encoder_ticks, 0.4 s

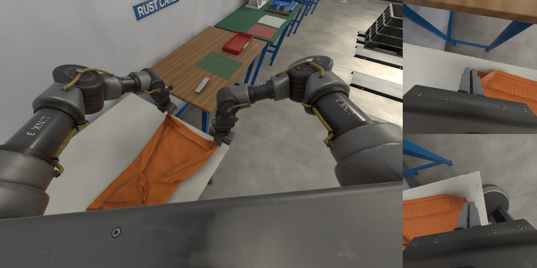R joints 82 16 -114 101 -66 -13 33, 454 -129 88, 0 -1 -100, -63 -78 1, 3. L joints 83 8 -118 58 -48 -5 -76, 689 129 97, 32 -5 -95, -63 -76 -17, 3. Torso joints 852. Base. Head -5 58. Camera 119 -6 733, 53 -5 -85, -9 -100 0
2980,2230,755,3193,1294,1905,2419,3,2990,2138,703,2707,1506,1993,1180,3,852,0,0,2048,1991,2708

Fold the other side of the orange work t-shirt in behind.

2988,2211,765,3142,1295,1936,2390,4,2995,2116,724,2729,1472,1990,1220,2,851,0,0,2048,1991,2708
